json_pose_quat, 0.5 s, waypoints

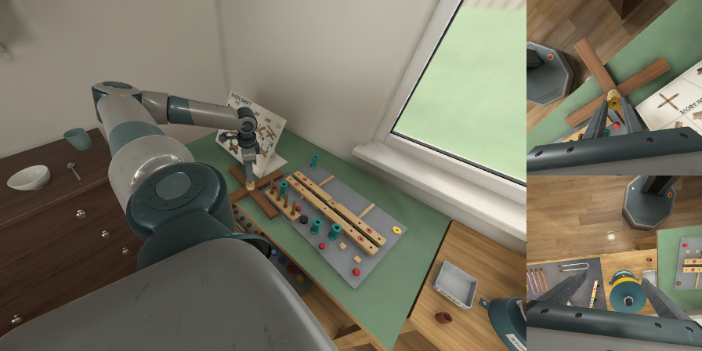R 604 -303 391, 0 0 -100, 0 100 0, 128. L 311 612 101, 0 0 -100, 29 96 0, 30. Base. Head 62 45. Camera 92 73 689, 33 62 -71, 88 -47 0
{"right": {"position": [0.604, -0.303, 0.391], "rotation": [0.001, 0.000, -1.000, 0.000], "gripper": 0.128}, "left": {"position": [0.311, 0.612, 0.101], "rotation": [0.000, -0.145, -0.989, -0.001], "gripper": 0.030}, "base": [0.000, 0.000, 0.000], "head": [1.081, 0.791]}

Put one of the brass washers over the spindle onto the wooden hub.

{"right": {"position": [0.603, -0.303, 0.391], "rotation": [0.000, 0.000, -1.000, 0.000]}, "left": {"position": [0.311, 0.612, 0.087], "rotation": [0.002, -0.141, -0.990, 0.000], "gripper": 0.019}, "base": [0.000, 0.000, -0.001]}
